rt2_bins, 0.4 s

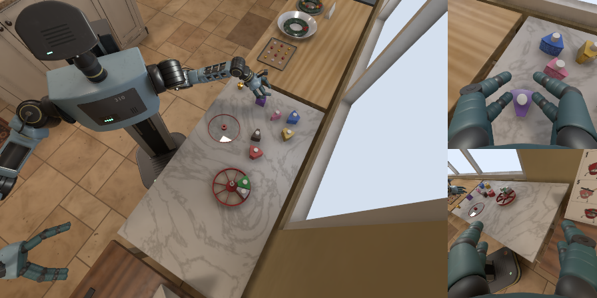R 535 -240 298, 16 84 -53, 89 -36 -30, 112, tips 19 -66 131, 19 66 131, -19 66 131, -19 -66 131. L 133 677 102, 35 64 -68, 88 -48 0, 31, tips 19 23 131, 19 -24 131, -19 -23 131, -19 23 131. Base. Camera 672 195 946, -35 16 -92, 39 92 1

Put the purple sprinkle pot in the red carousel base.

0 128 128 128 128 128 128 0 128 128 128 128 128 128 128 128 128 128 128 128 127 127 117 128 126 130 200 128 124 128 128 132 128 128 131 128 128 124 128 128 128 128
